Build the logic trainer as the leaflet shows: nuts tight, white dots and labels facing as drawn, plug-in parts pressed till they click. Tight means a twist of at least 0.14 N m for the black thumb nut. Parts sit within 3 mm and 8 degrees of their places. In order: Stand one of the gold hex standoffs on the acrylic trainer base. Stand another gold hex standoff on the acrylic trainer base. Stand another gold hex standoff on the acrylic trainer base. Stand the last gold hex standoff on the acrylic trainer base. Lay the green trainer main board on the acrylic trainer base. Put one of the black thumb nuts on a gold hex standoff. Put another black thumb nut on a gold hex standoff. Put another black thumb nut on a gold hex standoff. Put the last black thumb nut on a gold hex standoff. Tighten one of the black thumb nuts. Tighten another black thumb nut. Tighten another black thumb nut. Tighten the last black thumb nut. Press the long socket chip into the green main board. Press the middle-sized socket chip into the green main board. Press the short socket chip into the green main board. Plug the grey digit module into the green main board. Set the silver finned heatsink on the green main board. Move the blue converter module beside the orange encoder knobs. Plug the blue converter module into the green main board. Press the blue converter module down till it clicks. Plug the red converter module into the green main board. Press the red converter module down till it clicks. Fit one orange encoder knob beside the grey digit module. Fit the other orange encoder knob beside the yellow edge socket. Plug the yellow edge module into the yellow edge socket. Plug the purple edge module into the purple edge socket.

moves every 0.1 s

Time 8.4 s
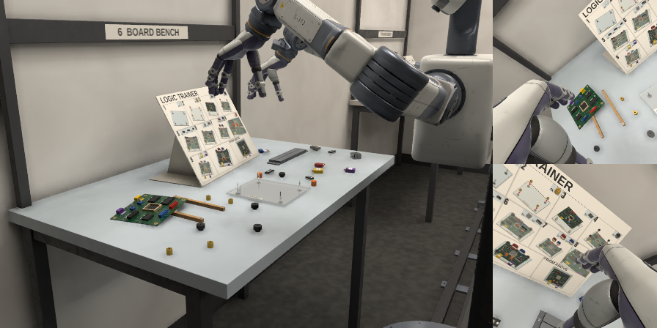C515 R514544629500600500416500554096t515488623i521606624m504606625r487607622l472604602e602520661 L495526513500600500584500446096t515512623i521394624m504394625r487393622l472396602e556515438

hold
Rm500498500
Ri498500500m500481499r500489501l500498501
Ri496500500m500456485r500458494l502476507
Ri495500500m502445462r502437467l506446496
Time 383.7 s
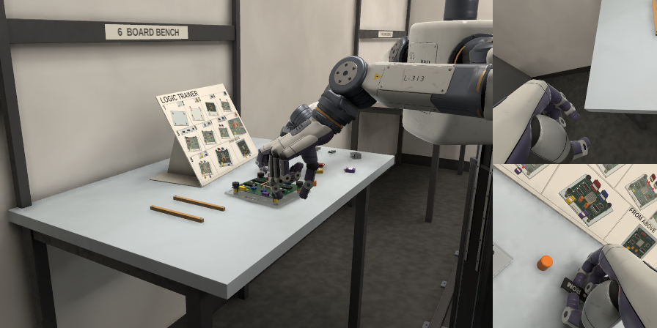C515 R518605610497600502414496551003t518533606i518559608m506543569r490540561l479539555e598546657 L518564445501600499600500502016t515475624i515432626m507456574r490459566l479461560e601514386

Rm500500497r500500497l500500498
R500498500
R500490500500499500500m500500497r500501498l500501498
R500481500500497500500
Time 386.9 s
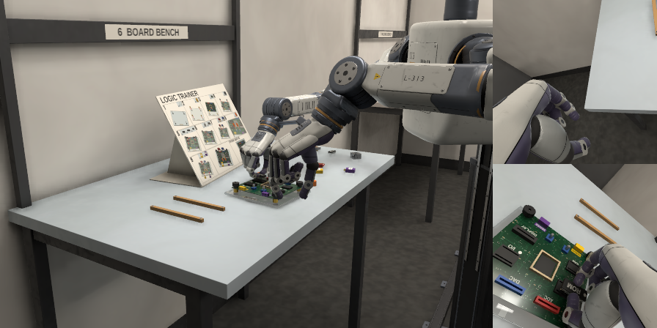C515 R507596572498600497436496423004t517533606i518559608m506545563r490543556l478542551e581547650 L518564445501600499600500502016t515475624i515432626m507456574r490459566l479461560e601514386

R500503500
R500504499501499501500
R499504500
R499503500500500501500
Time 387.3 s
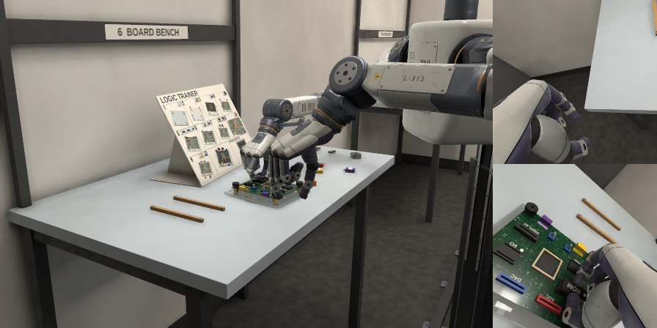C515 R507598571496600498437496422004t517533606i518559608m506545563r490543556l478542551e581548650 L518564445501600499600500502016t515475624i515432626m507456574r490459566l479461560e601514386

R500503500
R500504500
R500504500
hold
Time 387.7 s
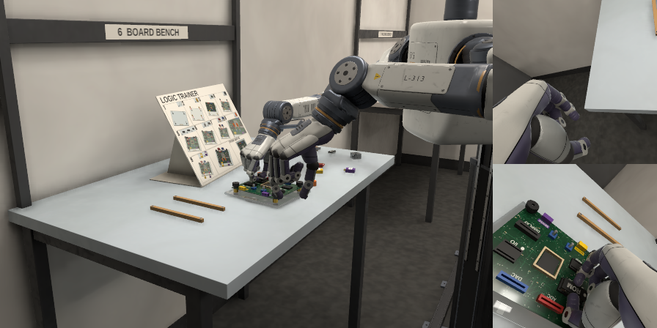C515 R507599571496600498437496423004t517533606i518559608m506545563r490543556l478542550e581548650 L518564445500600499600500502016t515475624i515432626m507456574r490459566l479461560e601513386

hold
Rt500503498i501495497 L499500500
Rt500501499i500498499
R500501501t500499500i500501500
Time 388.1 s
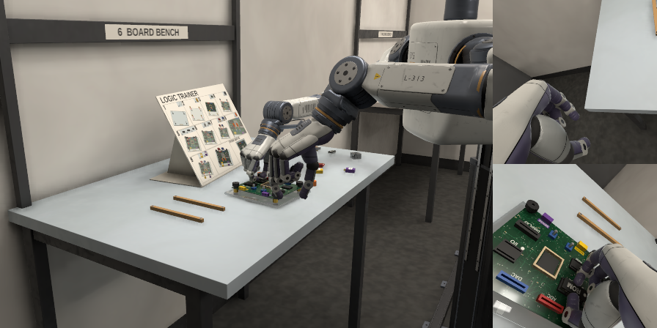C515 R507599571496600498437496423004t518533606i518559608m506545563r490543556l478542550e581549650 L518564445500600499600500502016t515475624i515432626m507456574r490459566l479461560e601514386

Rt500496500i500503500
R500500500t499494500i499505500
R500498500t499492502i499509500m500499505r500499502l500499504
R500495500t499493502i499506500m500499506r500498506l500499503
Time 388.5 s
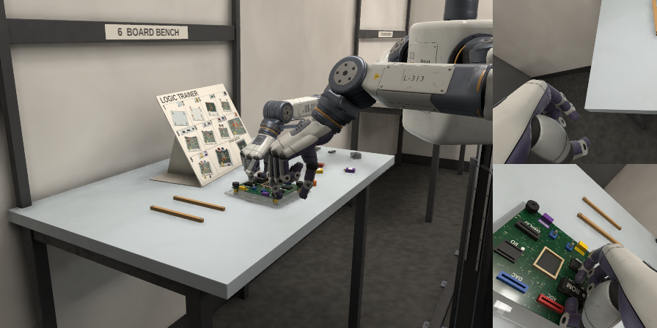C515 R507599571496600498437496423014t517526607i517566608m506544565r490542557l478541552e581548650 L518564445501600499600499502016t515475624i515432626m507456574r490459566l479461560e601514386

R500494500t500496500i500503500m500500506r500499504l501498506
R500494500t500502499m500500506l500499502
R500494500i500499500m500500505r500500502l501498503
R500495500l501499503
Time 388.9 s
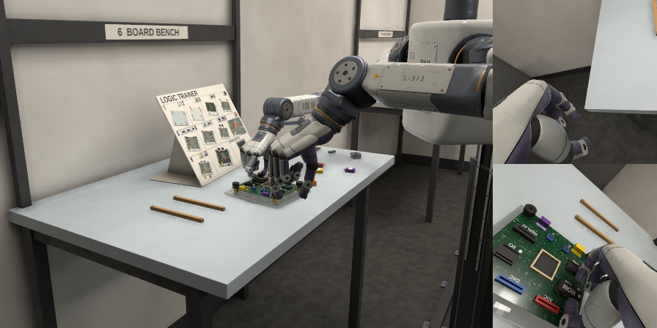C515 R507596572496600498437496423015t517526607i517567608m506544573r490541562l478539557e581548650 L518564445500600499600500502016t515475624i515432626m507456574r490459566l479461560e601514386

Rm500500502r500500502l501500504
Rr500500502l500500502
Rt500503500i500496500r500499503
Rt501504500i501495500
Rt501504500i501495500
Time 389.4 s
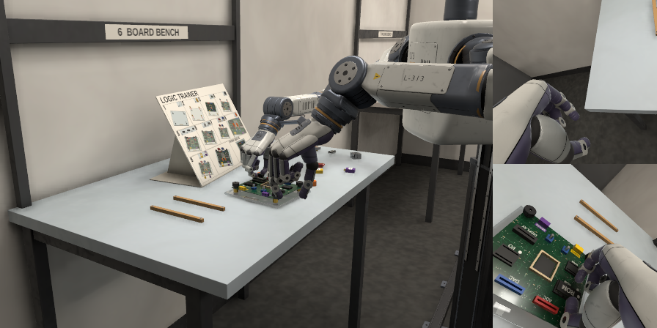C515 R507596571496600498437496423010t517529607i518564608m506544574r490540565l478539559e581547650 L518564445500600499600500502016t515475624i515432626m507456574r490459566l479461560e601514386

Rt501503500i501495500
Rt500502500i500495500
Rt499502500i500495500
Rt499503500i500495500
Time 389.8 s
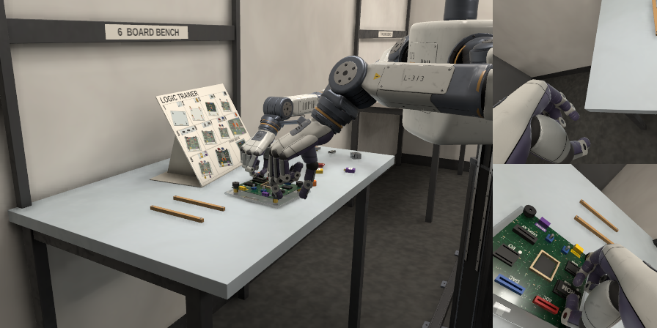C515 R507596571496600498437496423004t518532607i518558608m506544574r490540566l478539559e581547650 L518564445501600499600500502016t515475624i515432626m507456574r490459566l479461560e601514386

R500500501t500503500i501494500
Rt500504499i501494499
hold
Rt500503499
